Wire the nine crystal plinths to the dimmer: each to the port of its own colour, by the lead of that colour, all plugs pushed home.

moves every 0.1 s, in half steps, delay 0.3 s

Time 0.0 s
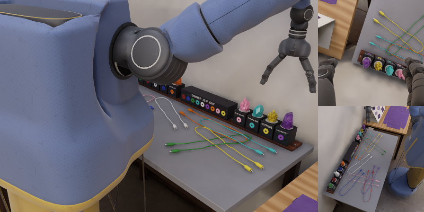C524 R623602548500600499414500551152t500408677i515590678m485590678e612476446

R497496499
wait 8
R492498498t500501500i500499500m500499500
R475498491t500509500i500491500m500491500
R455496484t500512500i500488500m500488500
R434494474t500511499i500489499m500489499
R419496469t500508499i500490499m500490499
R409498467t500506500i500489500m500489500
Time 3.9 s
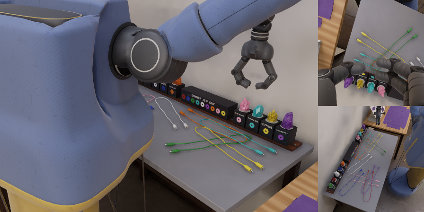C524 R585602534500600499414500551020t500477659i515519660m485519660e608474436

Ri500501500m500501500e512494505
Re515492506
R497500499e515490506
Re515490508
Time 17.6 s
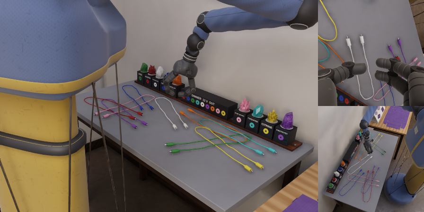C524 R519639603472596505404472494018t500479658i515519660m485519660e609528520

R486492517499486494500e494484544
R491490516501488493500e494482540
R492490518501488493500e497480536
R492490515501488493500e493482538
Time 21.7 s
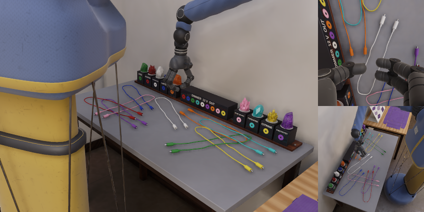C524 R527646629500600499413499450018t500479658i515519660m485519660e596511568

R501552502
R499540498e493522504
R497526499
R498510501
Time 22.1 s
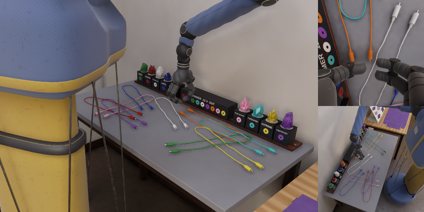C524 R529661632500600499414499449018t500479658i515519660m485519660e595518568

R497502499
hold
hold
R505504488
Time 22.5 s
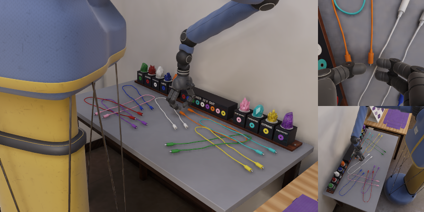C524 R530668632500600500414500449018t500479658i515519660m485519660e593522569

R511512478499500498500
R514524475
R510530481500498500500
R503526489
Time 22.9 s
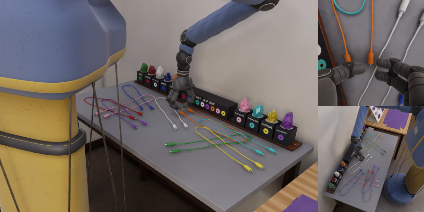C524 R531669631500600500414500449018t500479658i515519660m485519660e594522568

R498516496t500504500i500496500m500496500
R496508497t500505500i500495500m500495500
Ri500495500m500500501
Rt500504500i500495500
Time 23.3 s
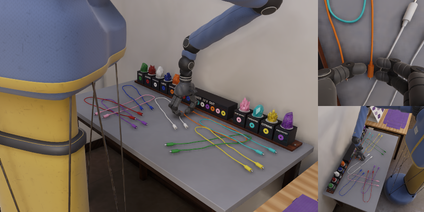C524 R533676627500600500414500448018t500479658i515519660m485519660e594526566

Ri500495500
Rt500503500i500495500
R500500500t500502498i500497498m500498499
Rt500511493i500490494m500490496
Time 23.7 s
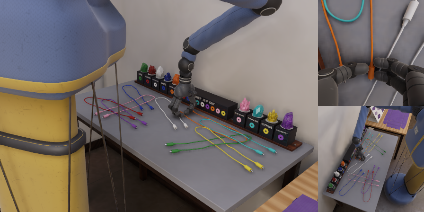C524 R532676627500600500414500448008t500485659i515513660m485518659e594526566

Rt500519487i500484490m500483492
Rt500520486i500483489m500482491
Rt500519487i500483490m500483492
Rm500483492
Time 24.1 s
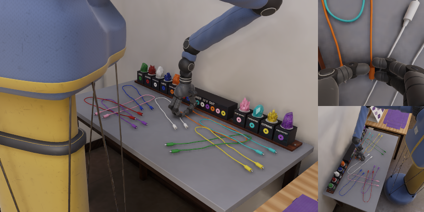C524 R532676627500600500414500448004t500487657i515511659m485517658e594526566

Rt500520486i500482490
hold
hold
hold
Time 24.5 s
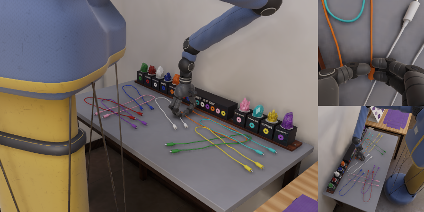C524 R533676627500600500414500448003t500487658i515510659m485515659e594526566

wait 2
R499482498
R498458501500502500500
R494434506500512500500t500521485i500482489m500482491e510466497
R488420511499526503500e510464497
R476418531497544506500e505472504
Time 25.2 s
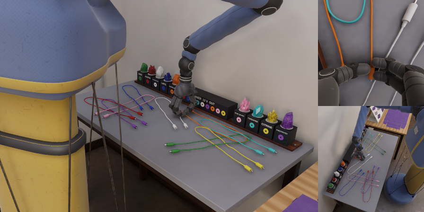C524 R533672628500600500414500449003t500487658i515510659m485515659e595524565

R463426549496560509500e493488517
R453446564499568510500e485500526
R448472569499570512500e479514529
R447488570501572511500
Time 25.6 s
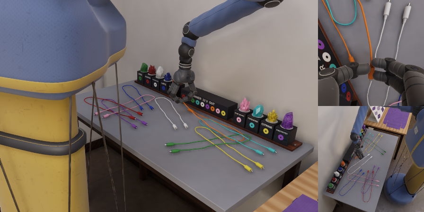C524 R529657632496600500404496473003t500487658i515510659m485515659e597518565

R447496570503570510500
R450506572505568509500
R454516575507564508500
R465530569508556507500e469544523
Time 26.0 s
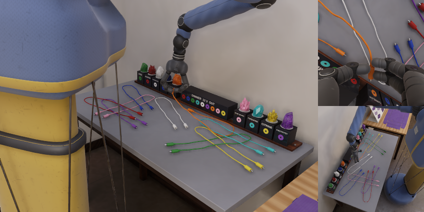C524 R517652650489599505406488532003t500487658i515510659m485515659e591522573

R478540564507544505500
R490546549506528503500
R502546533504512500500
R506536519
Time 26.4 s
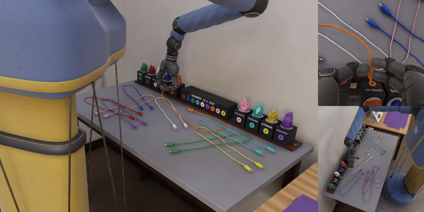C524 R510657664488598512426482565003t500487658i515510659m485515659e585529577

R506522511502500499500
R500508504
hold
R497498499
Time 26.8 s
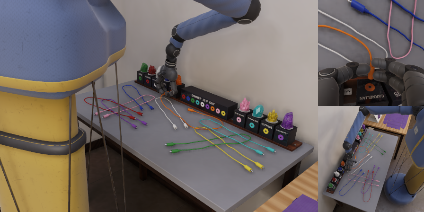C524 R510667672488598515433481571003t500487658i515510659m485515659e580537581

hold
hold
hold
R500494500
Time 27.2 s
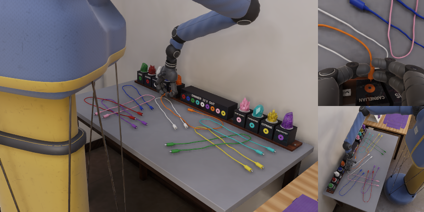C524 R510667672488598515432481571003t500487658i515510659m485515659e580537581

R504490503
R508490507
R512494509
R513496511500502500500
R513496511
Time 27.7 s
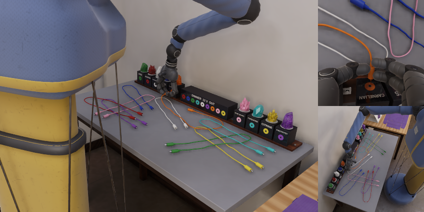C524 R511666673488598515432481571003t500487658i515510659m485515659e580537581

R511498512
R514498513
R513494511
hold
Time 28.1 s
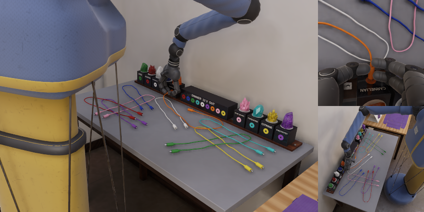C524 R514666675488598515433481572003t500487658i515510659m485515659e580536581

R505494504
R506494506
hold
hold
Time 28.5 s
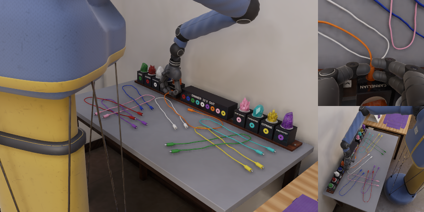C524 R515666677488598515433481571003t500487658i515510660m485515660e580536582

hold
R507494505
hold
hold
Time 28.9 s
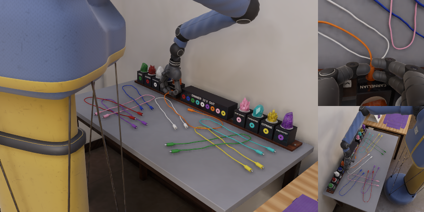C524 R515666677488598515433481572003t500487658i515510660m485515660e580536582

hold
R508494507
R509494509
hold
R511494508
hold
R512494509
hold
R511494508
hold
R511494508500500500500
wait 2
R507494505
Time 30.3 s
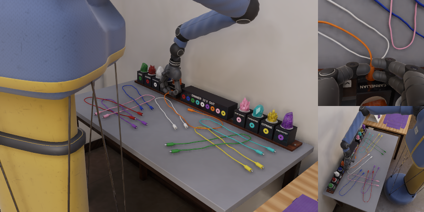C524 R515666677488598515433481571003t500487658i515510660m485515660e579537582

R504494503i500481489m500482490
Rt500515489i500487492m500487493
Rt500503496i500500497m500497497
Rt500493500i500508500m500504500
Rt500492501i500510501m500505501
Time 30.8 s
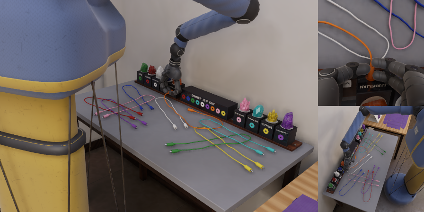C524 R515666677487598515433480571003t500487658i515510660m485515660e580536582

Rt500491501i500509501m500505501
Rt500497501i500504501m500505501
hold
R498492501t500501500i500499500m500504501
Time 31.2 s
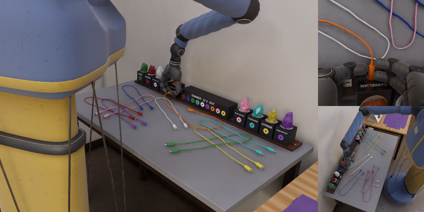C524 R516666677488598515432481571014t500481658i515518660m485517659e580536581

R491482491m500504501
R485468481500498500500
R479462473500478500500m500500501
R475464470500456500500m500498500
